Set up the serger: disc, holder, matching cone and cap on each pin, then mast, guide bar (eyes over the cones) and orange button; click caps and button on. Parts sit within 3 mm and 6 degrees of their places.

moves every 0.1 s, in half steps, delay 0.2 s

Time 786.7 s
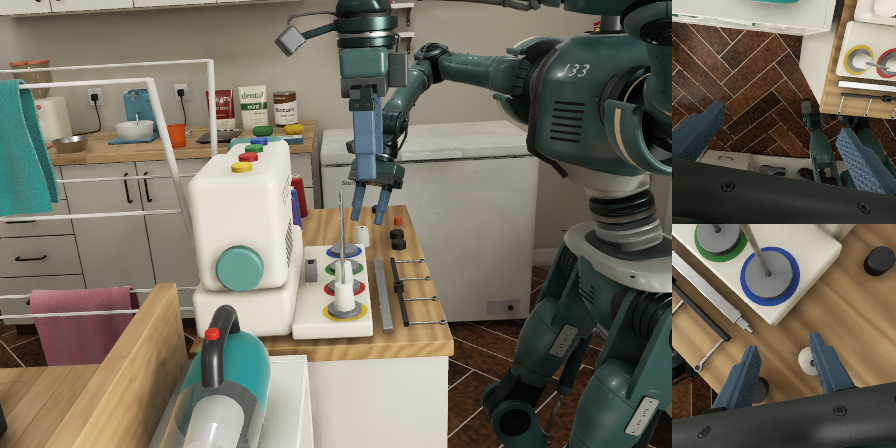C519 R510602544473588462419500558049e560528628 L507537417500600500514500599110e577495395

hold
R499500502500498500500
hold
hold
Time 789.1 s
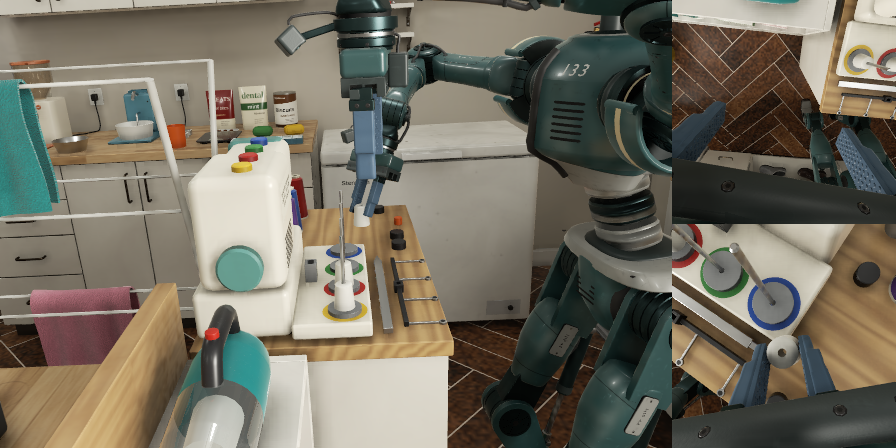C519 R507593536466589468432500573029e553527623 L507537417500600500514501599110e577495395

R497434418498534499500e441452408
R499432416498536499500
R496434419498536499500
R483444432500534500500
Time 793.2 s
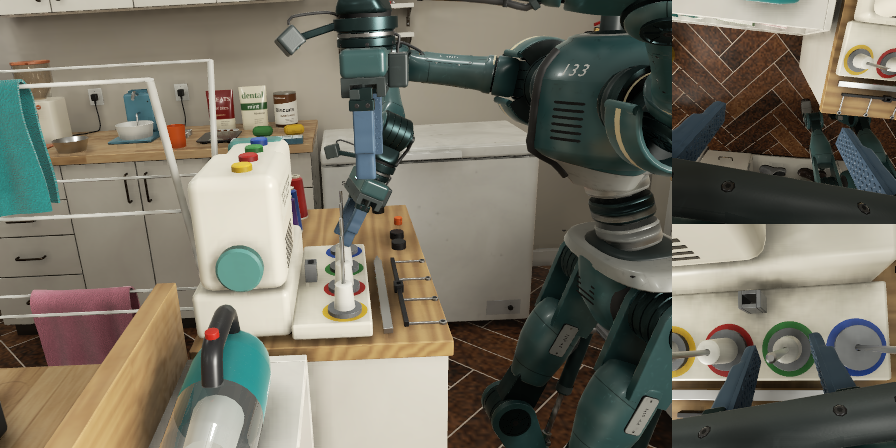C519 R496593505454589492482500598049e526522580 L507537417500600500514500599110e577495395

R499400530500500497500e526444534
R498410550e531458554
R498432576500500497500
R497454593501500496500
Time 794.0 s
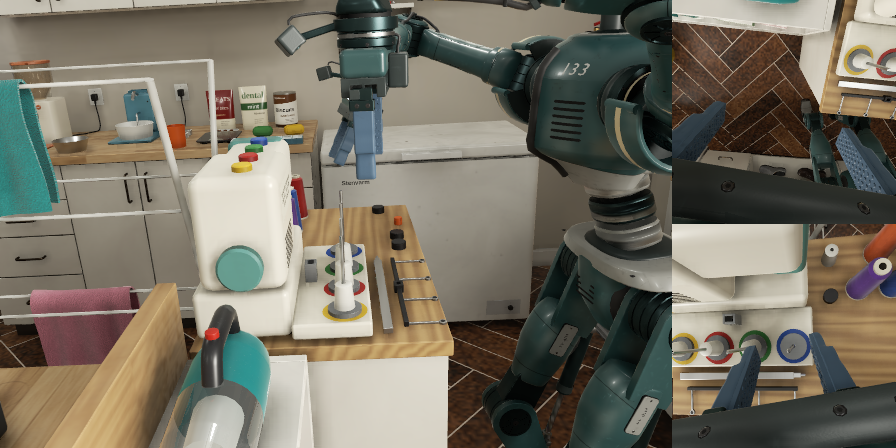C519 R495563529457590492482500598049e539509603 L507537417500600500514500599110e577495395

R453534583501500496500
R434544562502500494500
R421556534502500494500
R414562510501500496500
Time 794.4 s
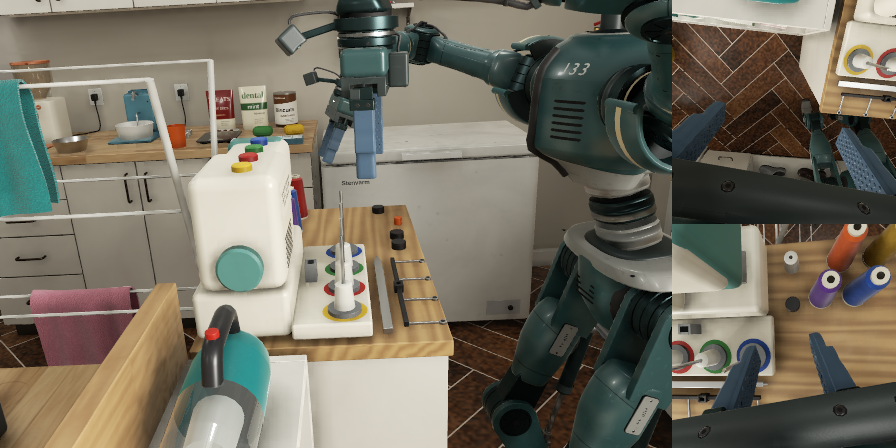C519 R488568548460592492482500598049e548515617 L507537417500600500514500599110e577495395

R411564495501502496500
R411564489
R412564488501500498500
R415564487500500497500
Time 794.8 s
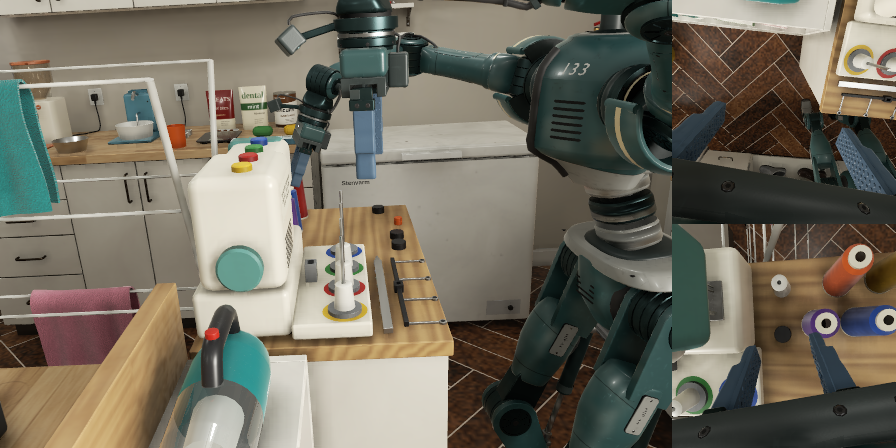C519 R469581550464593494482500598049e541520610 L507537417500600500514500599110e577495395

R426568486500500497500
R440570488
R464560491e478530457
R484542495500500500500
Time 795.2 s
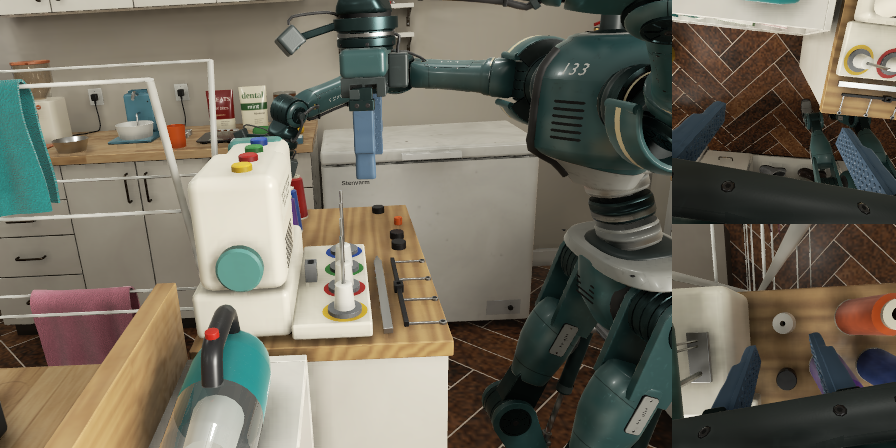C519 R453595548467594494482500598049e532528597 L507537417500600500514501599110e577495395

R497522497
hold
hold
hold
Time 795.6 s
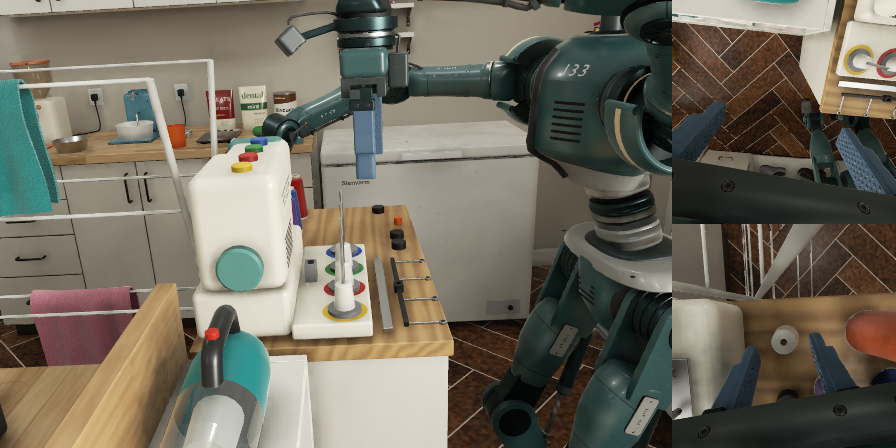C519 R449603548467594494482500598049e529533591 L507537417500600500514500599110e577495395

R498514499
R497528497500500503500
R497536497
R498532499500500500472
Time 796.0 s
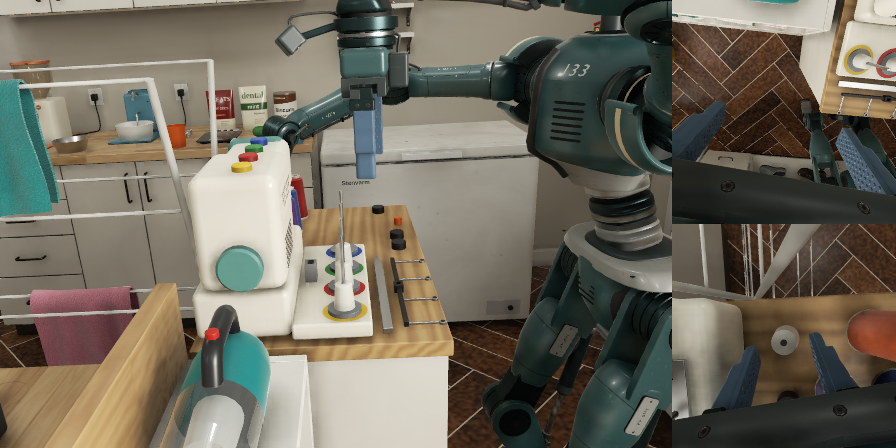C519 R449605547467594494482500598049e529534591 L507537417500600500514500599110e577495395

R500520500
R500508500
hold
hold
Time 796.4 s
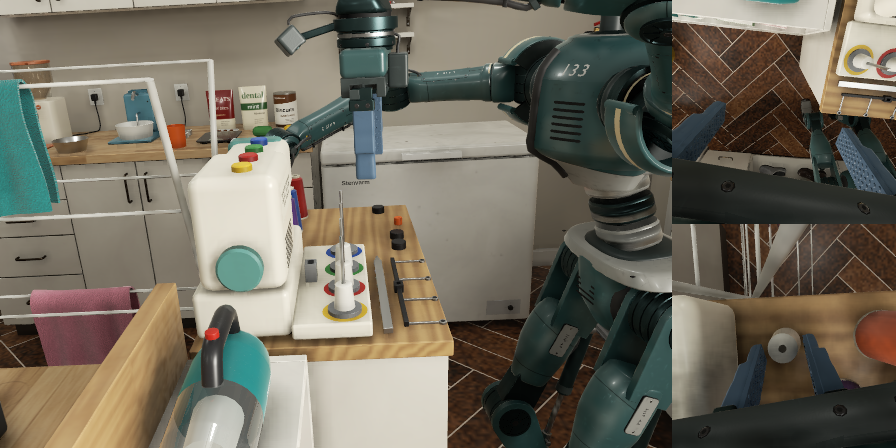C519 R449610547466594494482500598033e528537589 L507537417500600500514500599110e577495395

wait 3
R501502498500500500490
R501498498500500500505
R500486500
R502468501
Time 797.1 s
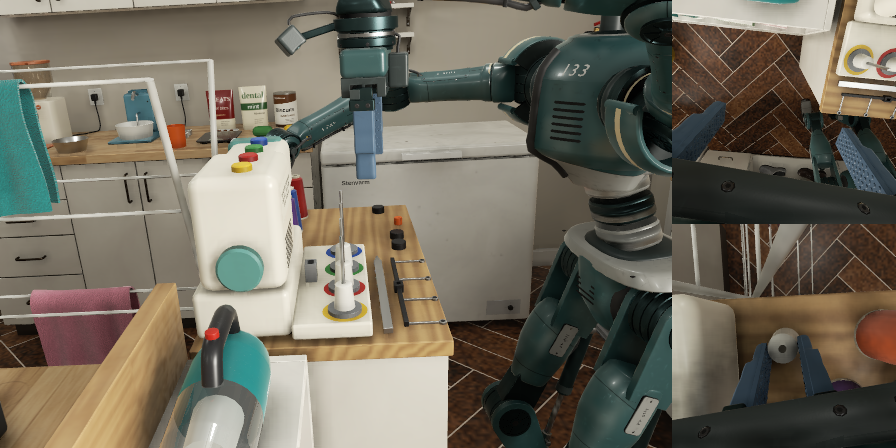C519 R449611547466594494482500598027e528537589 L507537417500600500514500599110e577495395

R514442501
R527422501
R549418506
R566426507
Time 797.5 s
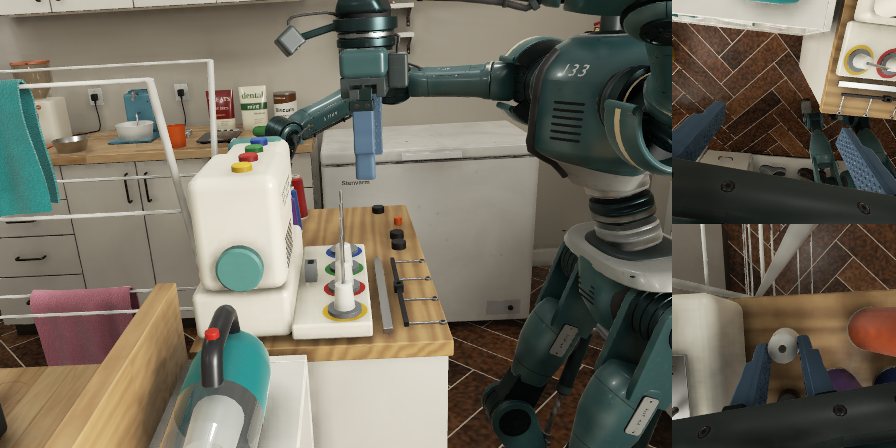C519 R451602547466594494482500598028e529534592 L507537417500600500514500599110e577495395

R579434510
R584438511e543460558
R585438510e544460551
R586440505
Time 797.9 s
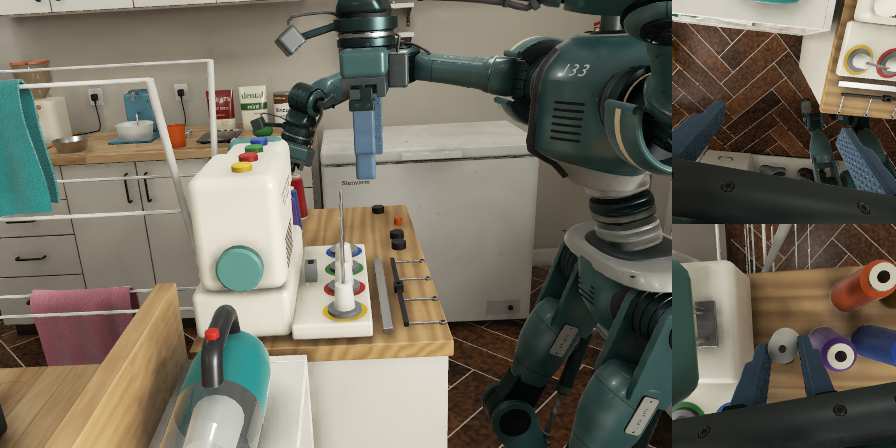C519 R465586549466594494482500598028e536524604 L507537417500600500514500599110e577495395

R587442498
R584442483
R575450458
R566460435
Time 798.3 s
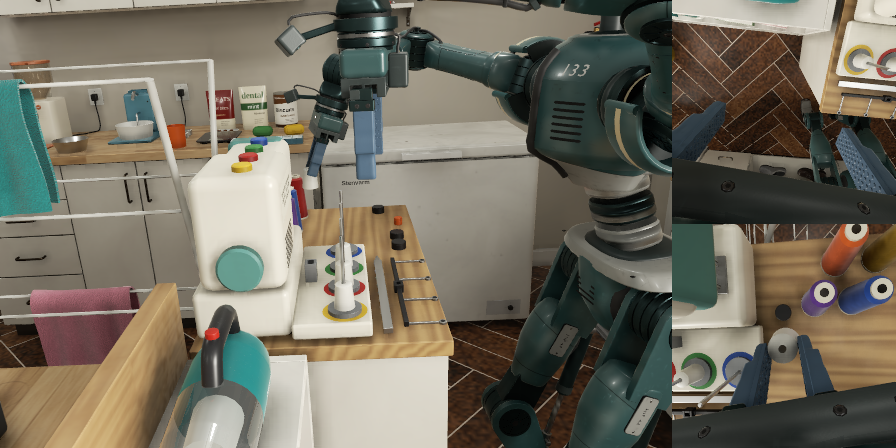C519 R484573550466594494482500598028e545517614 L507537417500600500514500599110e577495395

R547476417
R529488413
R517496429e469476446
R508498449
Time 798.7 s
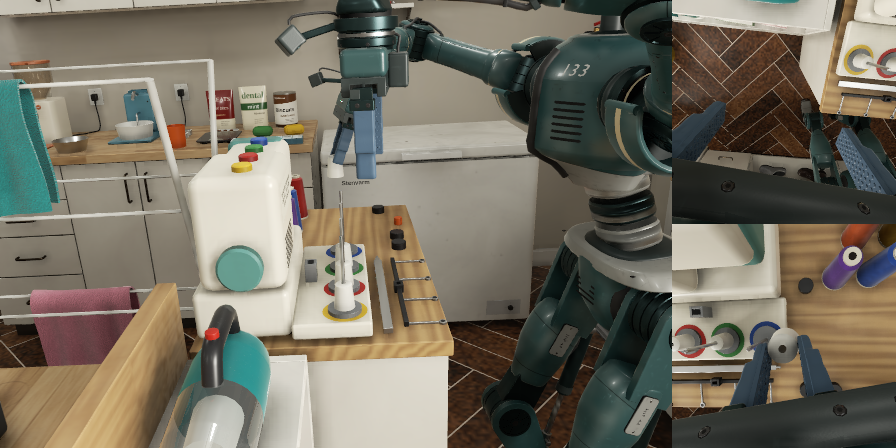C519 R496566536466594494482499598028e544512611 L507537417500600500514500599110e577495395

R504498470
R503500484
R499500494
hold
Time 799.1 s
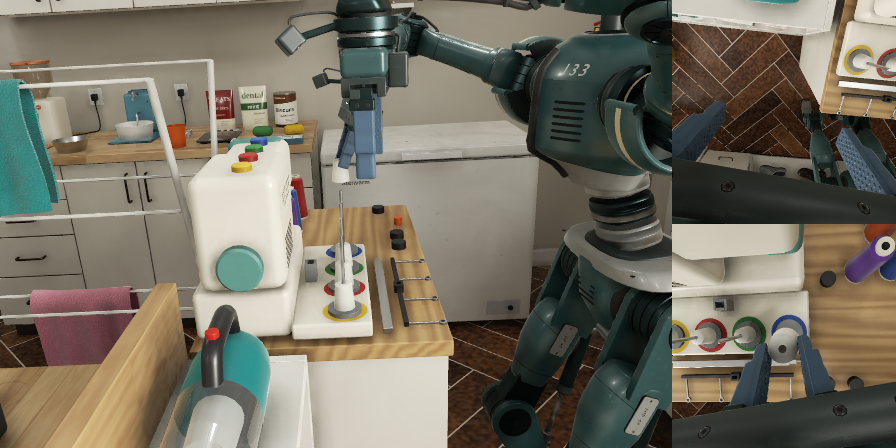C519 R498566526466594494482500598028e539509602 L507537417500600500514500599110e577495395

hold
R500512500
R498522499
R497524500
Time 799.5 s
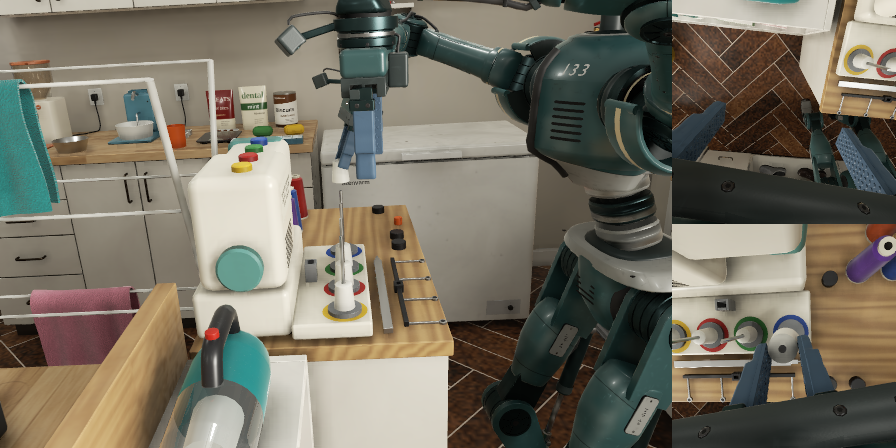C519 R498566526466594494482500598028e538509601 L507537417500600500514500599110e577495395

R500522500
R500522500
R500526500
R500540500
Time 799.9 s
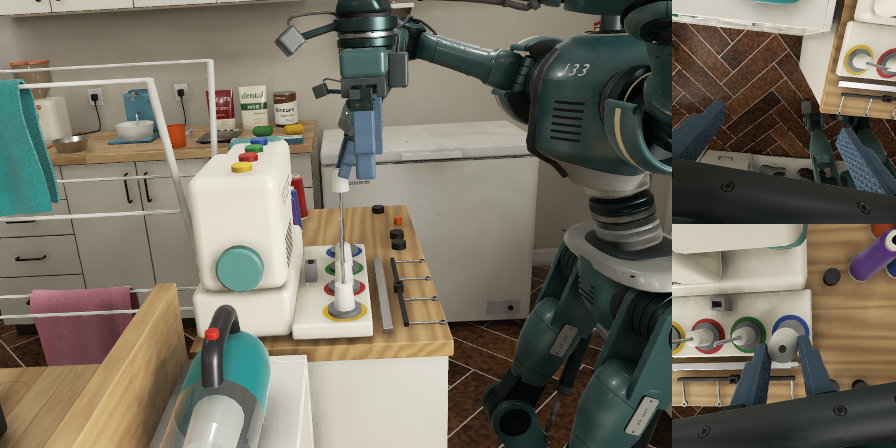C519 R498571526466594494482500598028e537511601 L507537417500600500514500599110e577495395

R500558500
R500574500
R500584500
R500582500e488534493
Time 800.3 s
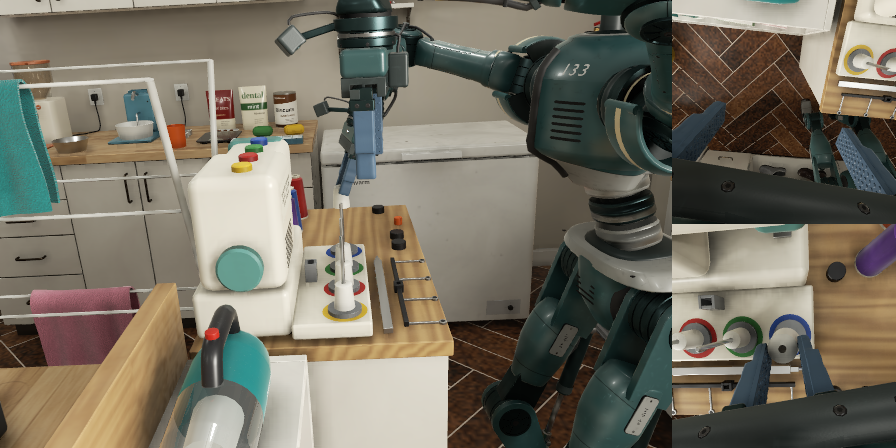C519 R498581526467594494482500598028e536515601 L507537417500600500514500599110e577495395

R500574500e489528491
R502556501
R502538501500500500521
R500520500
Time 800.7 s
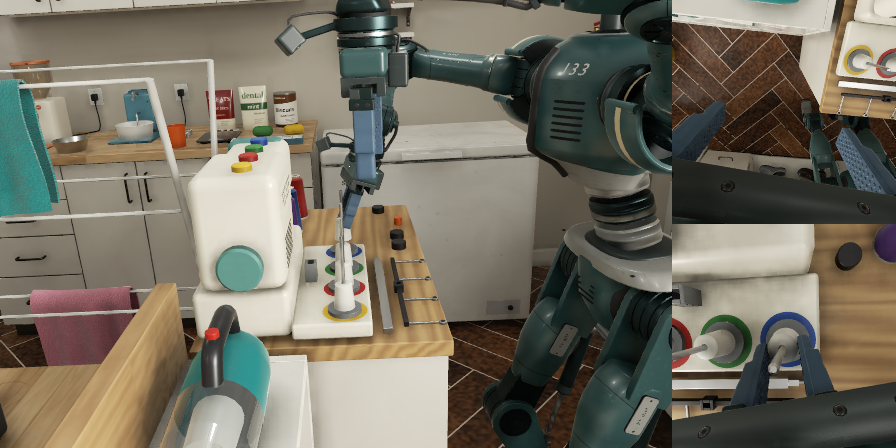C519 R498597526467594494482500598028e533522599 L507537417500600500514500599110e577495395

hold
hold
R500500500
hold
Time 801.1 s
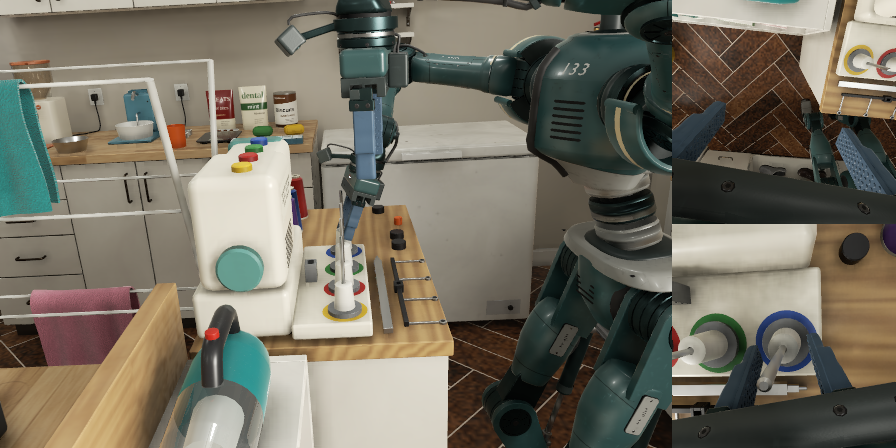C519 R498601526466594494482500598049e533525598 L507537417500600500514500599110e577495395

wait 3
R510488503
R522472510
R524450530499502502500
R515436554499504504514
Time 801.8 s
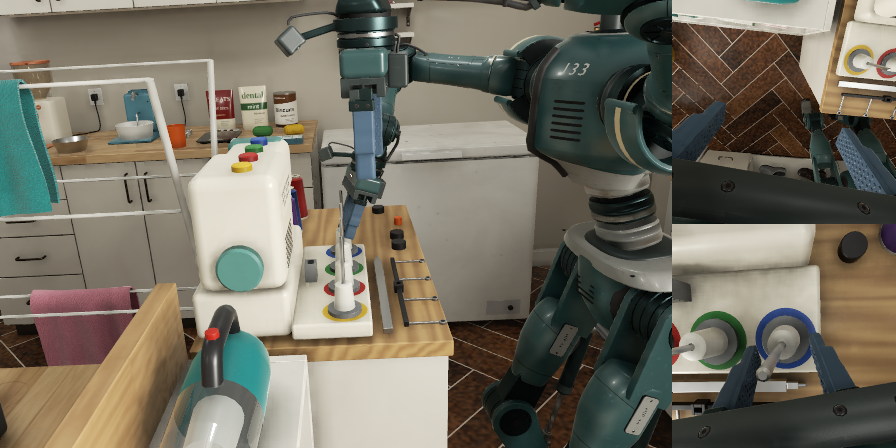C519 R499599526467594494482500598049e533524599 L506537417500600500514500599110e577495395

R495436576499506507500
R475446588499506507500e560486569
R455454593499506507500e561492565
R446460592500506510500e554500551
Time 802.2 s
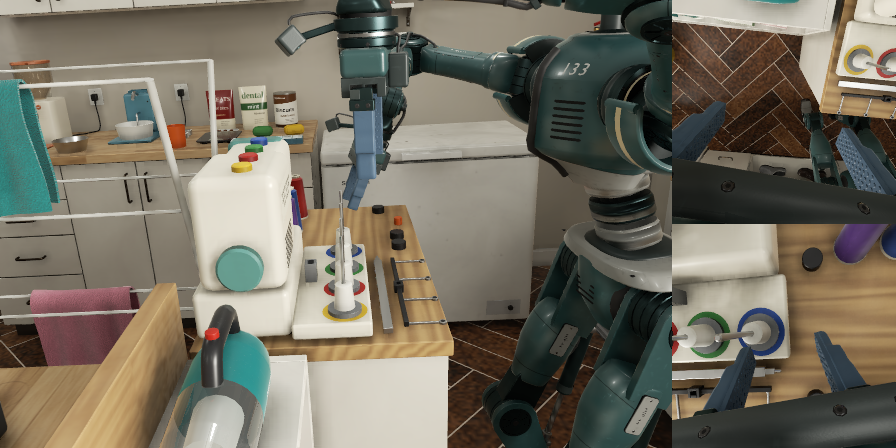C519 R500587539463593494485500599063e541520610 L507537417500600500514500599110e577495395

R435470589500506510500e544506541
R426480584500506510500
R417490580500508510500
R411496575500508510500
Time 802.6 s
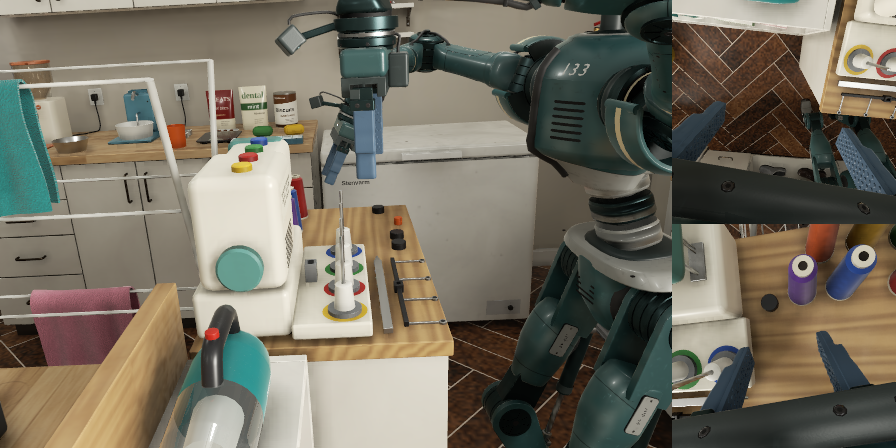C519 R488579558456590495489500599063e552520622 L507537417500600500514500599110e577495395

R409498573502506510500
R411498572502506510500
R411498572500506510500e486502489
R412500570500506510500
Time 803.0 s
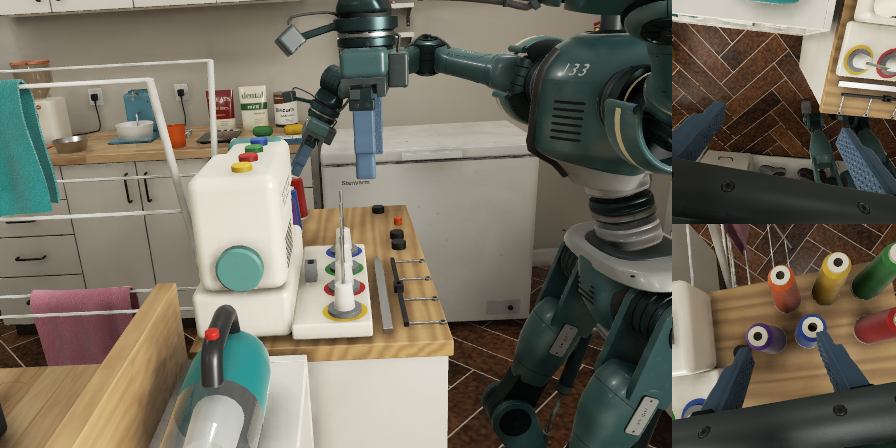C519 R469578574450587498494499600063e554522624 L507537417500600500514500599110e577495395

R417510567500506510500
R429524556500506510500
R455534536
R480536512
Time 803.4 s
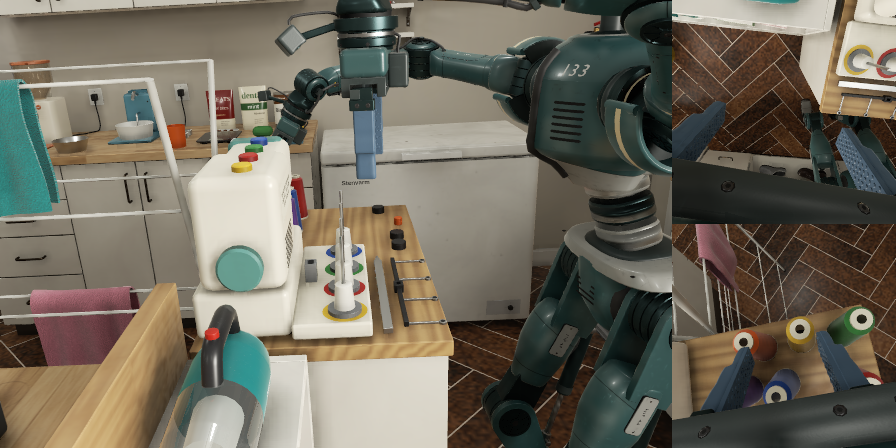C519 R451580588445583499499500600063e550524620 L507537417500600500514500599110e577495395

R494524501
hold
hold
hold
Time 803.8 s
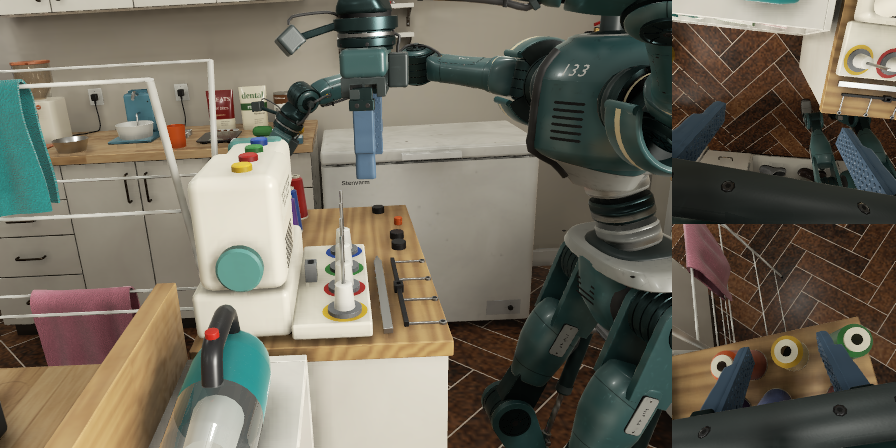C519 R446585592443582500500500600063e547527618 L507537417500600500514500599110e577495395

hold
R500516497
R498532499
R498546499502500501500
R500548500
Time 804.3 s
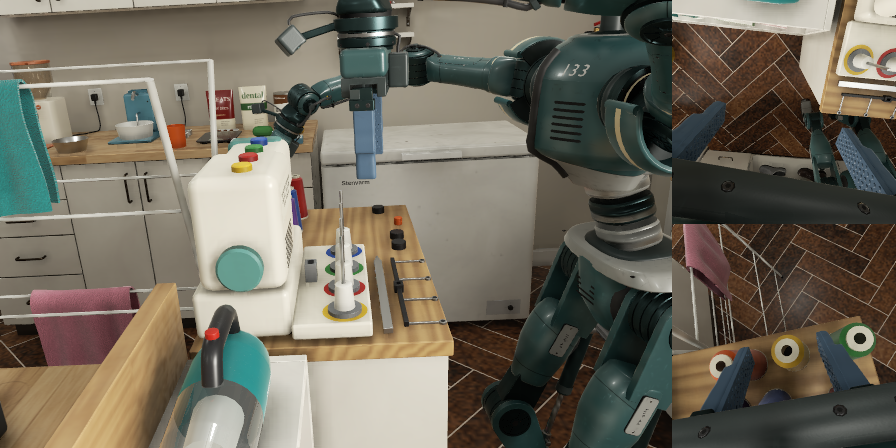C519 R447588591443582500500500600063e547527618 L507537417500600500514500599110e577495395

R501546498
R500536500500500500472
R500522500
hold
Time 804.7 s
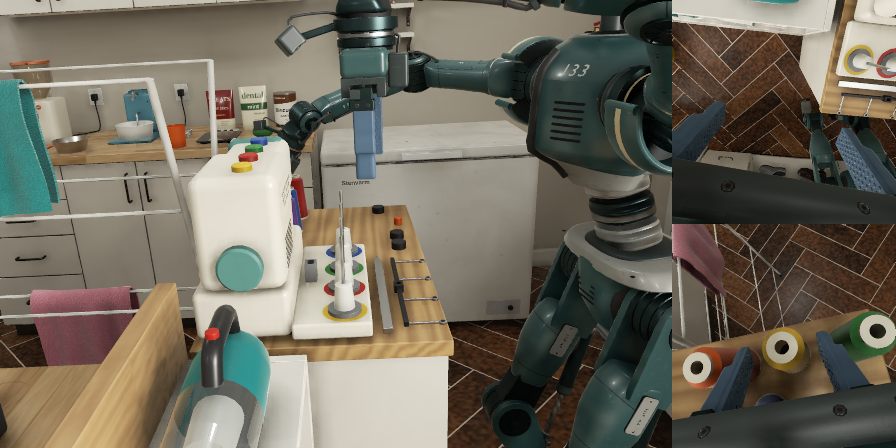C519 R446597591443582500500499600063e546531617 L507537417500600500514500599110e577495395

hold
hold
hold
hold
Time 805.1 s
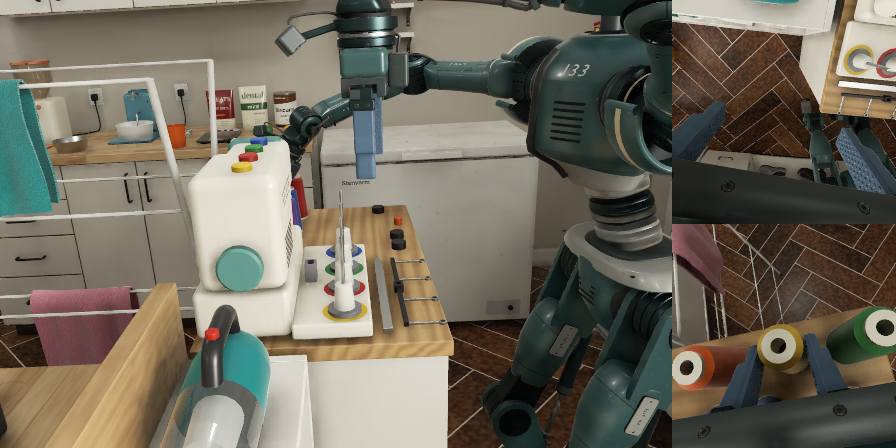C519 R446599591443582500499499600040e545532617 L507537417500600500514500599110e577495395

R500500500500500500492
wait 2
R500482500500500500505e500488500
R500462500e505482504
R500432500e508474506
R501410498e514466509
R504394495e511462506
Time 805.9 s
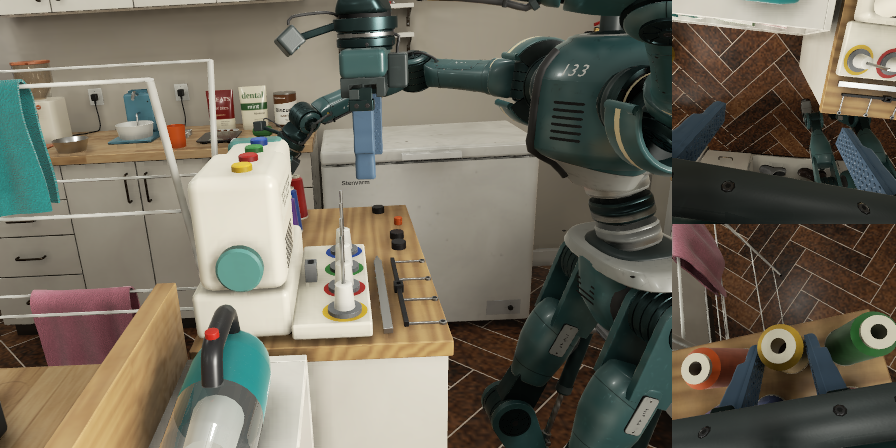C519 R446595591443582500500499600041e546530617 L506537417500600500514500599110e577495395

R509392489e513462506
R522398476
R534406461500498500500
R551426444
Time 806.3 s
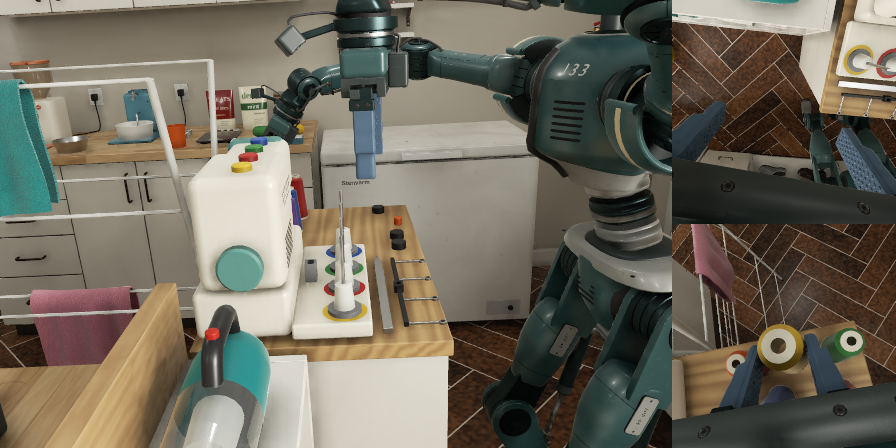C519 R447575590443582500500499600041e548523619 L507537417500600500514500599110e577495395

R562448430498496499500
R570470420498496499500
R573484417500496500500e510482503
R574490416500496500500e506482499
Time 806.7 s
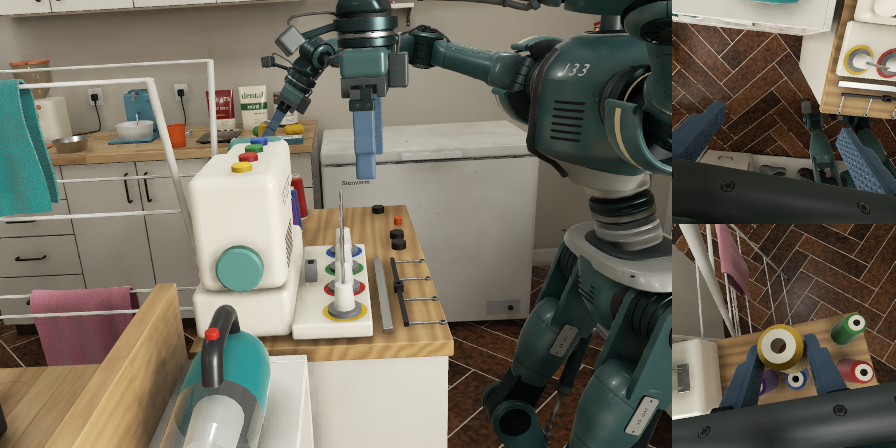C519 R458559579443582499498499600041e552517621 L507537417500600500514500599110e577495395

R575492414498496499500e499484494
R569492412498496499500e490480484
R563494407498496499500
R555494401501496498500
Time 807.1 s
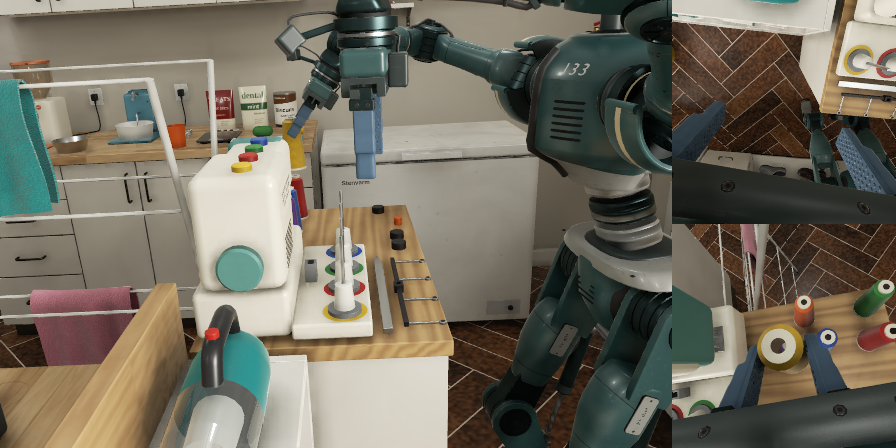C519 R474555562442582498495500600041e553513621 L507537417500600500514500599110e577495395

R548496397501494498500
R537496394e456468433
R529498392498496499500e455468422
R518498389499496502500e456470415
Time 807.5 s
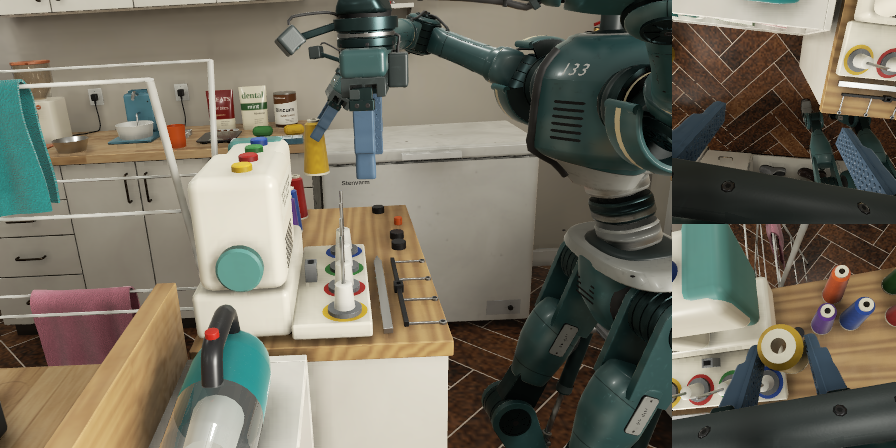C519 R486554541443582496492499600041e547508613 L507537417500600500514500599110e577495395

R513498386499496502500e456478408
R510498387500496500500e461482402
R510500387500496500500e468486399
R511500388500494500500e476490400
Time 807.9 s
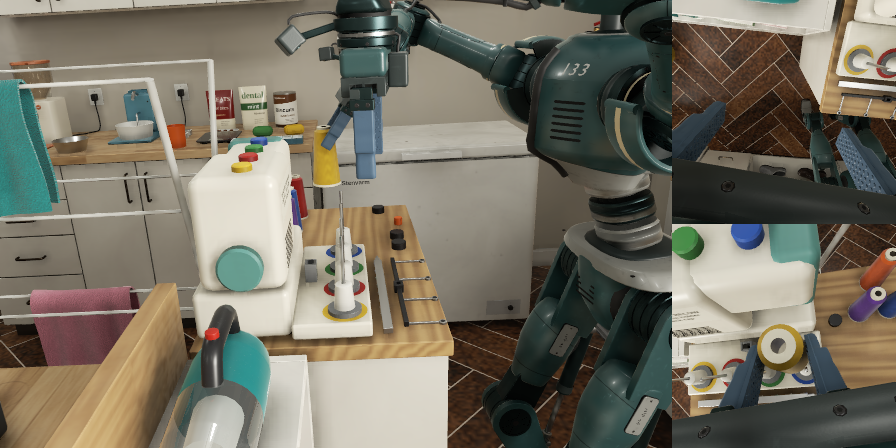C519 R491554518443582494490499599041e538502594 L507537417500600500514501599110e577495395

R511500388
R510498390499496502500
R510498390499496502500
R509500391499496502500
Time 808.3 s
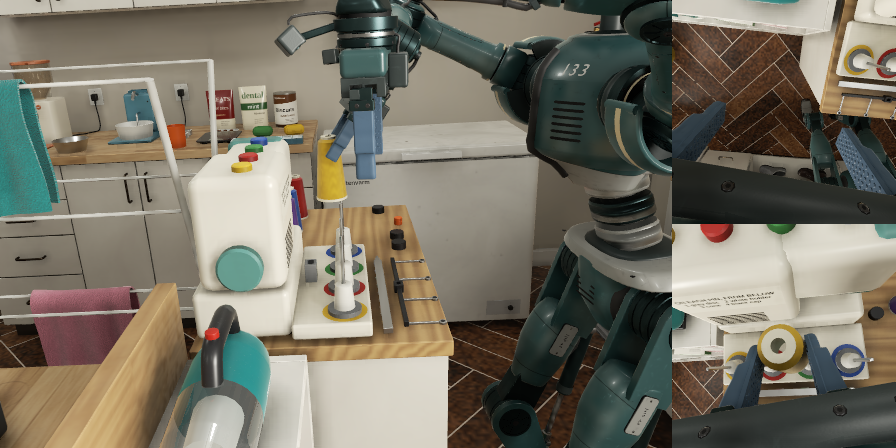C519 R493554494444582493487499599041e532500572 L507537417500600500514501599110e577495395

R509500397500496500500
R507498418498496499500
R505498443
R502500468499498502500
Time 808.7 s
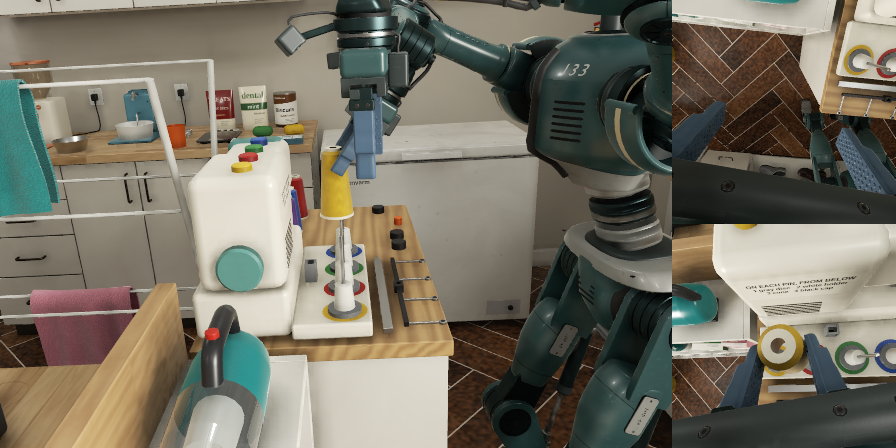C519 R495554471444582492484499599041e532501550 L507537417500600500514501599110e577495395

R501500483
hold
hold
hold
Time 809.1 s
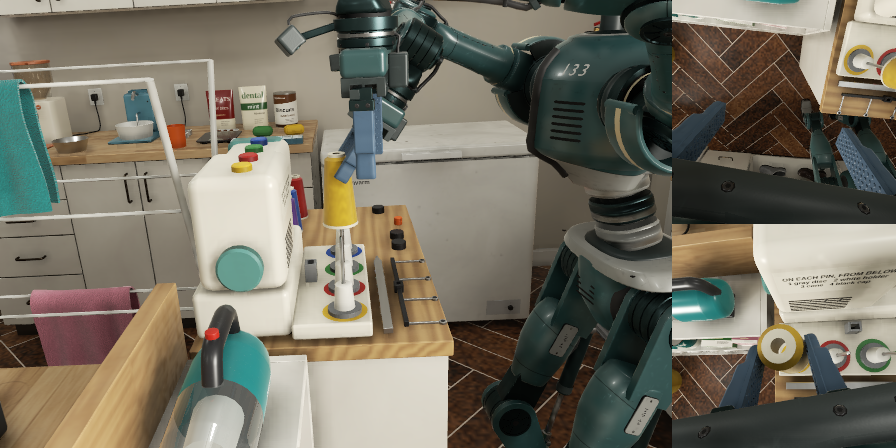C519 R496554462444582490483500599041e533503542 L507537417500600500514500599110e577495395

hold
R500516500
R502536501
R502564501
R500584500e489530494
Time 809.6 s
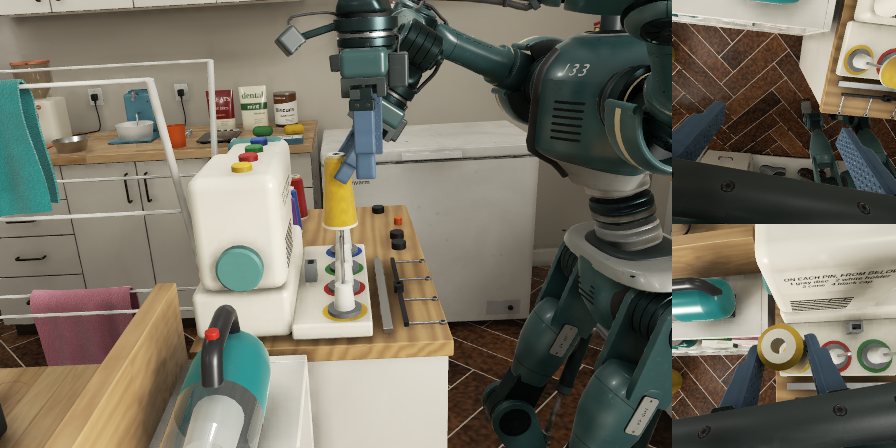C519 R496554462444582490483500598041e533503542 L507537417500600500514500599110e577495395

R500596500
R500596500
R502582501
R502564501
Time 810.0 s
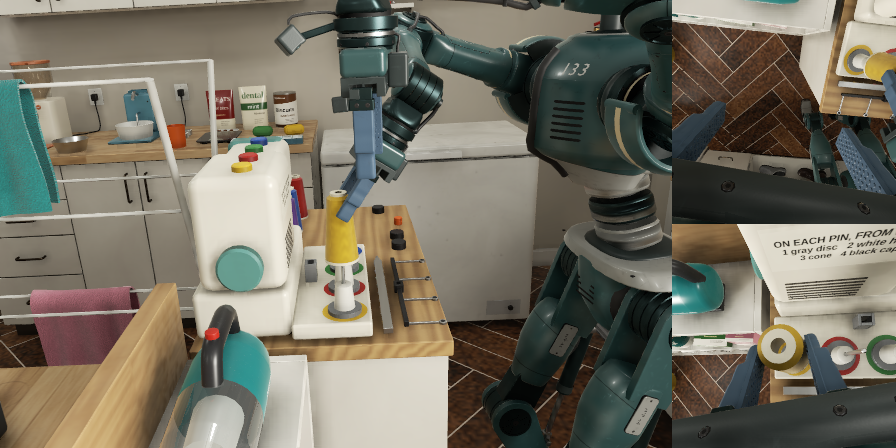C519 R496571462444582490483500598041e531510541 L507537417500600500514500599110e577495395

R500548500
R500536500
R500522500
R500512500500500500522
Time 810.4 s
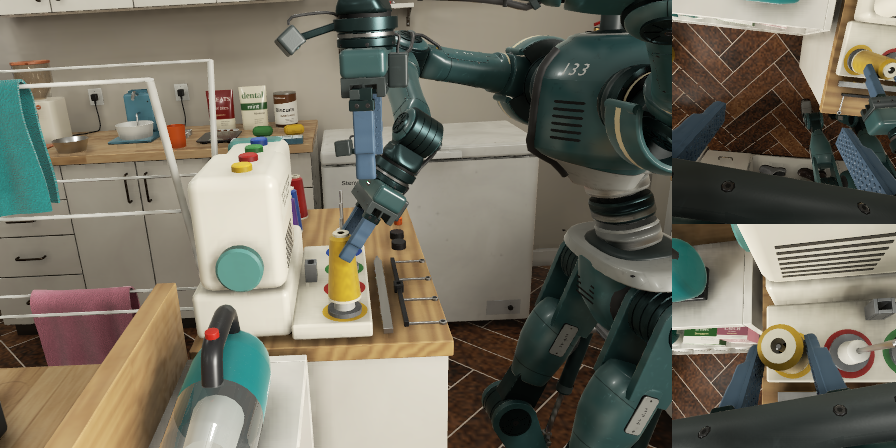C519 R496586462444582490483500598041e529517539 L507537417500600500514500599110e577495395

hold
R500502500
R500502500
hold
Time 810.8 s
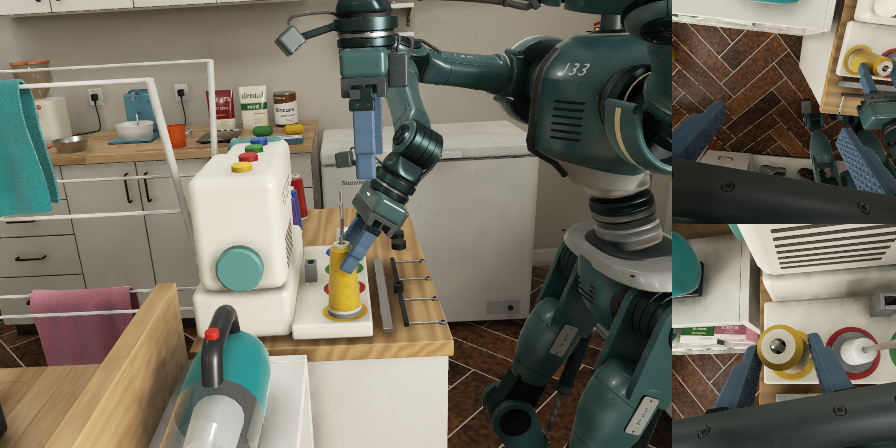C519 R496590462444582490483500598051e529519539 L507537417500600500514500599110e577495395

hold
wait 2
R509484502
R516466505
R526440519
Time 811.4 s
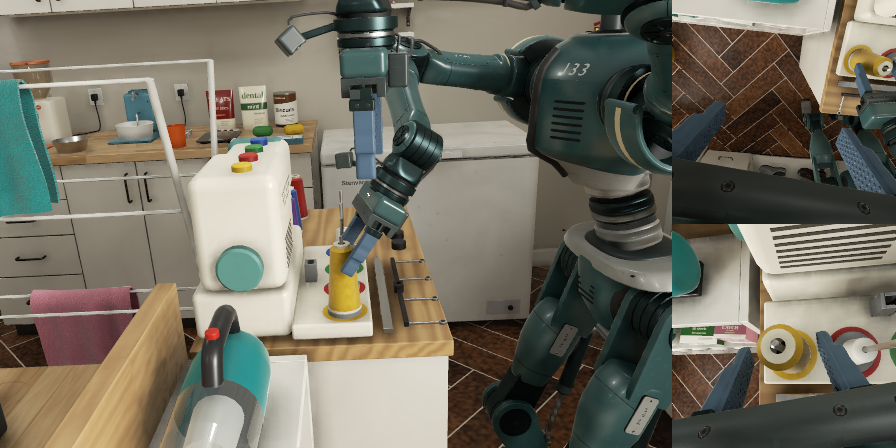C519 R496590462444582490483500598063e529519538 L507537417500600500514500599110e577495395

R531424535500498500500
R525426561501498498500e501444568
R513442585503496497500e502450589
R496466603501496496500e501468607
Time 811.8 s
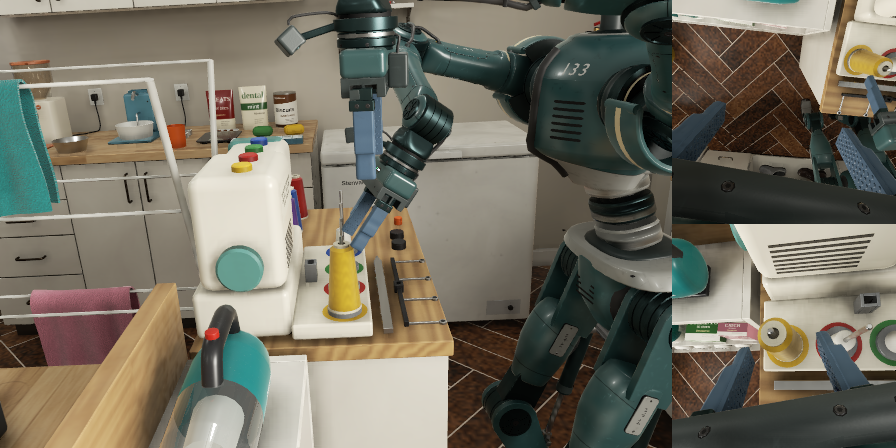C519 R501579466444582490482500598063e529512544 L507537417500600500514500599110e577495395

R484484611501496496500e502486615
R479496614501498496500e506496616
R478502613501498496500e514502612
R476502612501496496500
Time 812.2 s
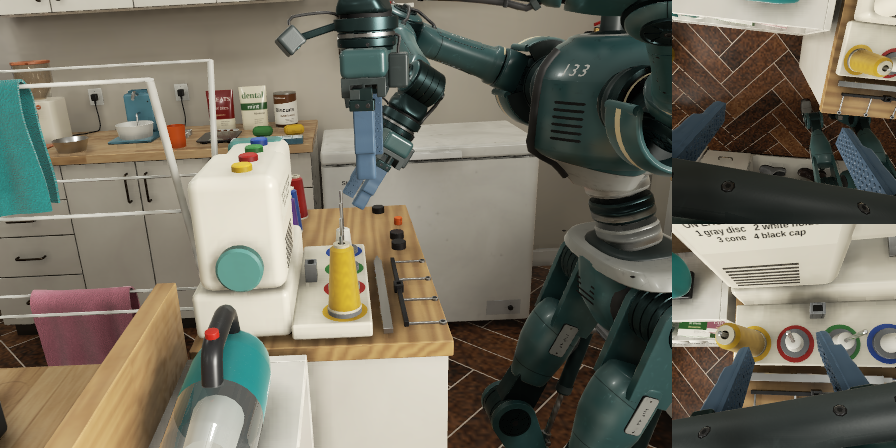C519 R501570486446583489479500598063e530505565 L507537417500600500514500599110e577495395

R477502610502496494500
R478500613
R476502612503496497500e546514599
R476502612503496497500
